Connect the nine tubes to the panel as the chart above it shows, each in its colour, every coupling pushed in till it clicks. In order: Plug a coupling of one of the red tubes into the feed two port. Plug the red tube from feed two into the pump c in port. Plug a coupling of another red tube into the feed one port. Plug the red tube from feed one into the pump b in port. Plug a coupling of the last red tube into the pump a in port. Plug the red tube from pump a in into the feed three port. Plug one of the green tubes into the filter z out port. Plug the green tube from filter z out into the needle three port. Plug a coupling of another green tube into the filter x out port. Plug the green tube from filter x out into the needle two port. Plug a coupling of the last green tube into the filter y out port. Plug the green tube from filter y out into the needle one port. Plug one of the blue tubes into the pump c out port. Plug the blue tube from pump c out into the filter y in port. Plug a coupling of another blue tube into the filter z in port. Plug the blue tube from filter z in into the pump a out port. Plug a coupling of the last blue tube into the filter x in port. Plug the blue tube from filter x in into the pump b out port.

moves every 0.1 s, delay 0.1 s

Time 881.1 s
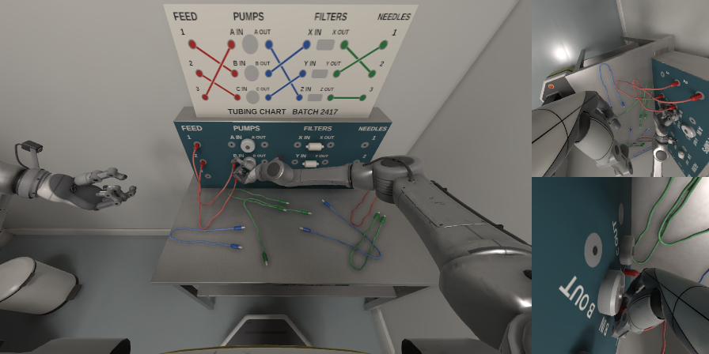C547 R466625389419480555474597498000t519544622i518569623m507549567r489546560e585581325 L411587326595500531500400500017t516472622i517426623m507453580r489456571e364608238 E500546

Rt503525487
Rt503524487
Rt501514493i503484493m500499503r500499503
Rt499496498i501496498m500499506r500499506
Rt497485500i499504500m500497509r500498510
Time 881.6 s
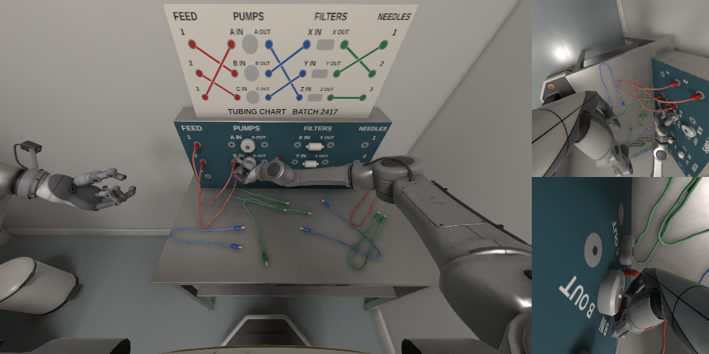C547 R466625389419479555474597498000t519543622i518569623m507548569r489545562e585581325 L411587326595500531500400500017t516472622i517426623m507453580r489456571e364608238 E500546

Rt497484501i499505501m500499509r500498507
Rt498487501i499505501m500500507r500499505
Rt499495501m500501503
Ri500501500
